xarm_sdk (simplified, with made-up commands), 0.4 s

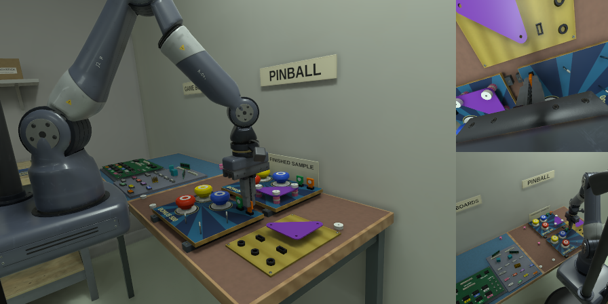R 419 -220 46, 0 0 -100, -100 2 0, 4. Base. Camera 12 -725 312, 56 80 -21, 80 -59 -9
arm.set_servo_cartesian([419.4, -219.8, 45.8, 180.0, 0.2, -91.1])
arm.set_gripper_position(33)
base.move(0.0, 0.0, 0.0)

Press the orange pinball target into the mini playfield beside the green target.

arm.set_servo_cartesian([418.5, -219.5, 40.9, 180.0, 0.2, -91.2])
arm.set_gripper_position(2)
